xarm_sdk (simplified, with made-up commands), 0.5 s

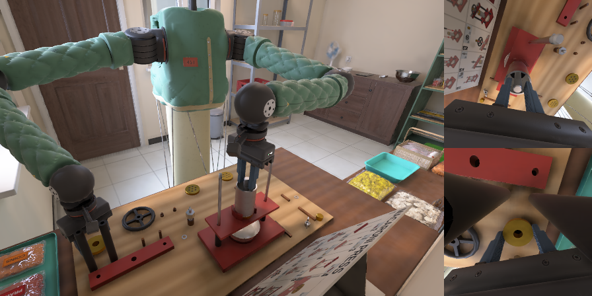R 704 -472 29, 0 0 -100, 57 -82 0, 56. L 803 -68 216, 0 0 -100, -92 -40 0, 26. Base. Camera 1212 -306 571, -81 33 -49, 36 93 3
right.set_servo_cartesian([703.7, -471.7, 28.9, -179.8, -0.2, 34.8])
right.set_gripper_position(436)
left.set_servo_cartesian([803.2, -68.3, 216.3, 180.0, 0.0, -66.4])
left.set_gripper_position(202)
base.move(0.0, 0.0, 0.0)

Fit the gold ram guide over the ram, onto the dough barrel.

right.set_servo_cartesian([706.2, -460.8, 99.4, -179.9, -0.2, 34.7])
right.set_gripper_position(359)
left.set_servo_cartesian([802.8, -67.3, 277.1, 180.0, 0.1, -66.4])
